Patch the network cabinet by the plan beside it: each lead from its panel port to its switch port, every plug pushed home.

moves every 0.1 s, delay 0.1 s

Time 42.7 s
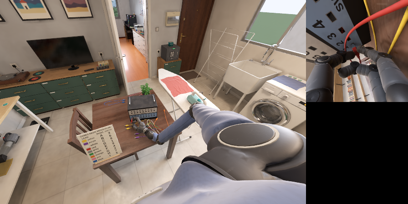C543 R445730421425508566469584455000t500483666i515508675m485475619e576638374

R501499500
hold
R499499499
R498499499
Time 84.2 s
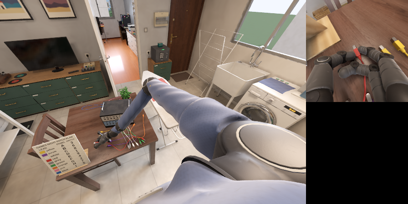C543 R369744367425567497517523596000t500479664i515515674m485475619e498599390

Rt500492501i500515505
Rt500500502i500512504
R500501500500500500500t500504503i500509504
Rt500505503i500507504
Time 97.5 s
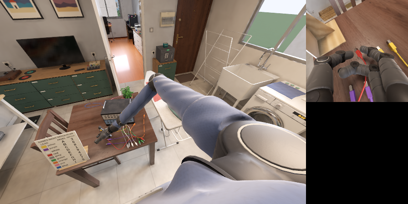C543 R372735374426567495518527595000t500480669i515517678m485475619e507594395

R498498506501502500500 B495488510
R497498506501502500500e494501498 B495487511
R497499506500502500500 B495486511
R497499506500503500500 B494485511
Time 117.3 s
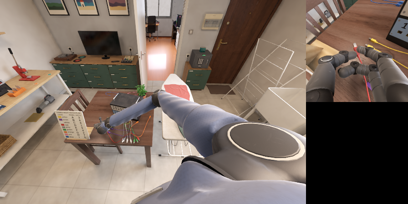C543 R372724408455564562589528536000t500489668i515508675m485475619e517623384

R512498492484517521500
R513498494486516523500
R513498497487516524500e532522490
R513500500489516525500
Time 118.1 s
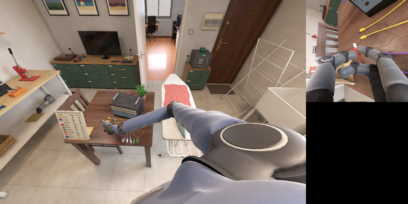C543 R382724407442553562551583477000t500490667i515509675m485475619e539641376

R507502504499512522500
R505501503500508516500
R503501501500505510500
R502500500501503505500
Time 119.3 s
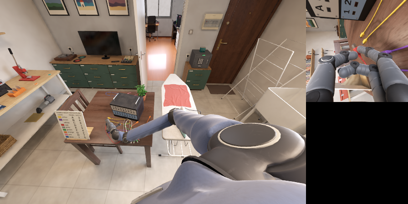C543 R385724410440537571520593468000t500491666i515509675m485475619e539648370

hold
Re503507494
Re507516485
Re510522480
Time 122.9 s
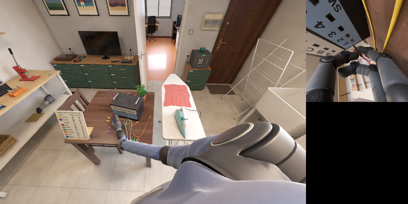C543 R391729435448497586452583474000t500494664i515509675m485475619e524683319

hold
hold
R493499497496499500500
R485499495491498499500
R481497494483496497500
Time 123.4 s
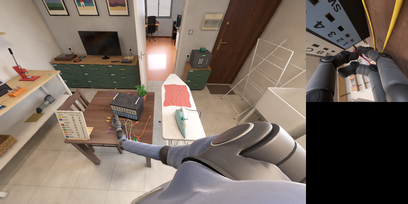C543 R389730434448501585452582470000t500494664i515509675m485475619e524683319

R481497494476494494500
R482496494473491491500
R483496493474488488500
R484495492478484485500
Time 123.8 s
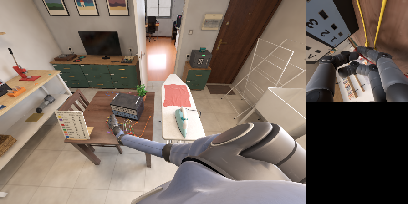C543 R380730432442533575463571440000t500494664i515508675m485475619e531680326

R484496490483480482500
R485496489489477479500e493479537
R486497488495476477500
R487497487498475477500
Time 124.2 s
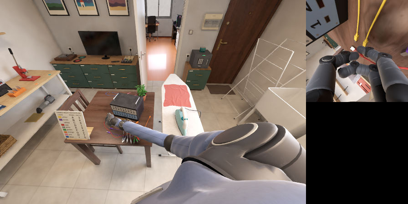C543 R373730427438561549500563422000t500494664i515508675m485475619e529673340

R488497487499475478500
R489497487500475478500
R489497486501475478500
R489496485503475478500e455469524
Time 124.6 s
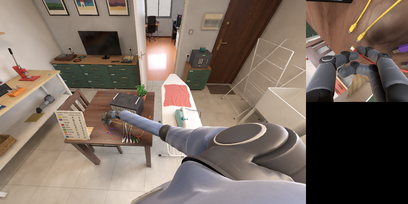C543 R369730421447579530545557432000t500494664i515508675m485475619e518661352

R489497484504475478500e451468519
R488498484505476478500e449466516
R488498484506476478500e448465514
R488502489510477480500
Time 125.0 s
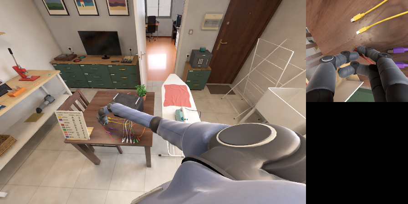C543 R365731415464591522580542458000t500494664i515508675m485475619e501650359

R489504496515478483500
R494506505520481487500
R499505512524484492500
R501506515527488497500
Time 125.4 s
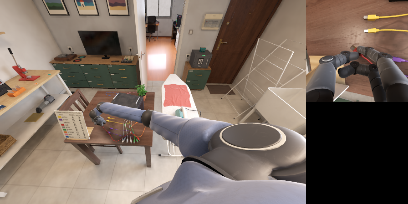C543 R362733415476590536596528493000t500494664i515508675m485475619e496640365

R499507516527491500500
R495511517524494502500
R490513520520497503500
R486512517513499503500
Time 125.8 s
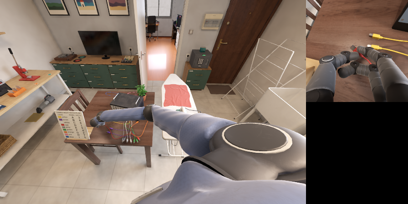C543 R360737424471573562596526514000t500494664i515508675m485475619e494634369

R484509512506499502500
R489505507
R495502502
R499500500
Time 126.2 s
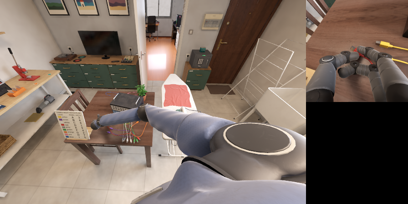C543 R355741429469567568595526517000t500494664i515508675m485475619e488633366

hold
hold
R500502499
R500504499
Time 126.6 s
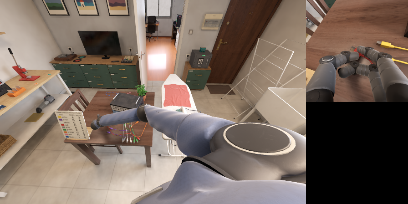C543 R355741429469567568595527517000t500494664i515508675m485475619e487633366

R500507498
R500508498
hold
R502507498
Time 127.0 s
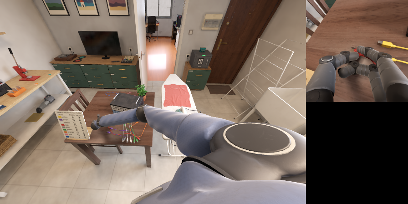C543 R354742430469566568595527517000t500493663i515508675m485475619e486634365

hold
hold
R502506497t500485504i500511501
Rt500486503i500512501
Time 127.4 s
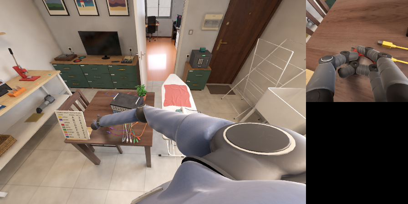C543 R354742430469566568595527517000t500493663i515507675m485475619e486634365

Rt500487502
Rt500489499i500518506
Rt500489501i500518506
Rt500494503i500518506
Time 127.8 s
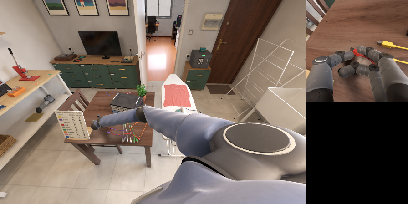C543 R354743430469567568595527517000t500476665i515514674m485475619e486634365

Rt500499503i500517504
hold
Rt500501501i500514504
Ri500511504
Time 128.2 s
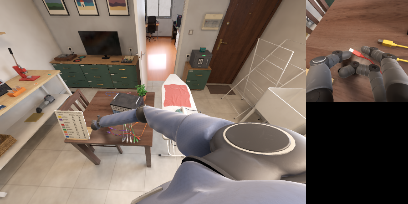C543 R354743429469567568595527517002t500473668i515521677m485475619e486634365

Ri500509504
Ri500506503
R501501500i500505503
R501492500i500505503
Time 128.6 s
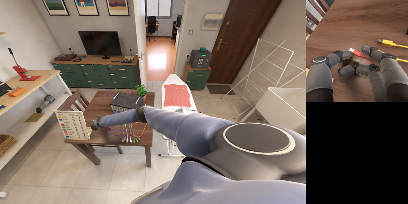C543 R354743429469567568595527517002t500473669i515520677m485475619e486634365

R500481500e507498506
R500474500i500501501e509496508
R500474498i500497498
R499481498i500496498
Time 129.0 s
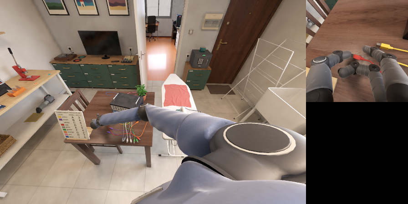C543 R355736429469567568595527517004t500473669i515525680m485475619e491632369

R499491498
hold
Ri500499500
hold
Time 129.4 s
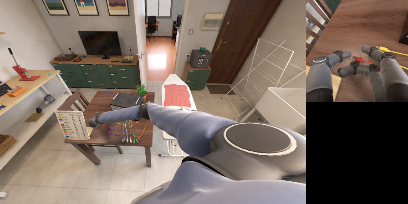C543 R355733429469567567595527517003t500473669i515521678m485475619e491632369

hold
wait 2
R501498499
hold
hold
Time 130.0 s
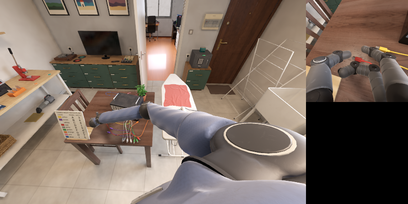C543 R355733429469567568595527517002t500473669i515521678m485475619e491631370

hold
Rt500507500i500496500
hold
hold
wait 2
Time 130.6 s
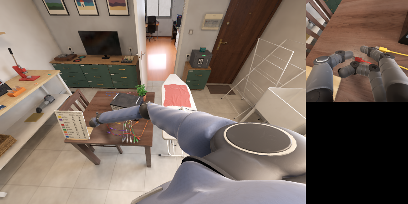C543 R355733429469567568595527517000t500480669i515517678m485475619e491631370

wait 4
R502487498501496499500
R504477497501491498500
R506481498502485497500
R508493497503479496500
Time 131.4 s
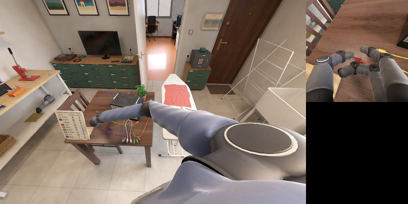C543 R356727428465567566593525525000t500480669i515517678m485475619e498627376

R509499497505476496500
R508500496505475497500e515468524
R509501496506475498500e507458525
R510502497506477498500e504465519
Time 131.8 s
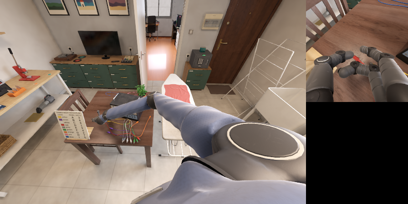C543 R359727427447564556581517557000t500480669i515517678m485475619e504613386

R508509497505483498500e502485508
R505515497503489499500
R503512498
R501505500
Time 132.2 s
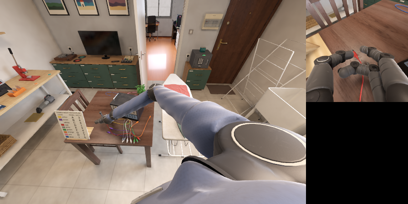C543 R362732426437562547567511573000t500480669i515517678m485475619e505610388

R500500499500499500500
R500499498
hold
hold
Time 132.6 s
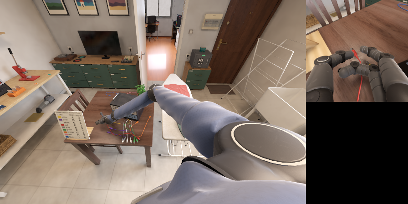C543 R362733426437562547566512574000t500480669i515517678m485475619e505610388

hold
R494512499
R489524499
R491524498
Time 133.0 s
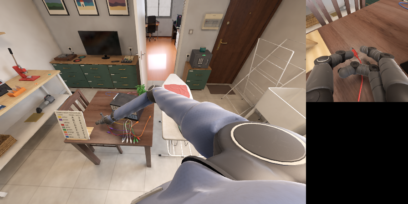C543 R359738426437562546566512574000t500480669i515517678m485475619e501614385

R496514499500500500500
R497506499
R496502499
R495499500
